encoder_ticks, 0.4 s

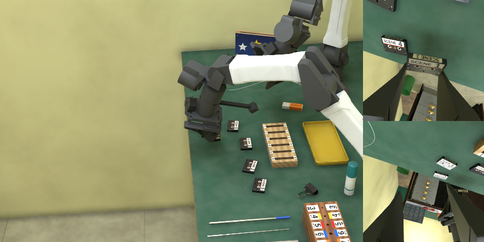R joints 49 -7 116 43 122 10, 324 -122 132, 67 -4 -74, -36 85 -37, 68. L joints 28 44 60 54 83 27, 492 27 53, 27 -27 -92, 7 96 -26, 49. Camera 590 1396 1079, -1 -81 -58, -100 4 -4
2609,1963,3363,2535,3437,2165,68,2366,2550,2734,2659,2998,2357,49

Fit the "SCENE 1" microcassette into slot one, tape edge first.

2612,1963,3364,2532,3441,2165,68,2331,2536,2722,2744,2847,2417,44
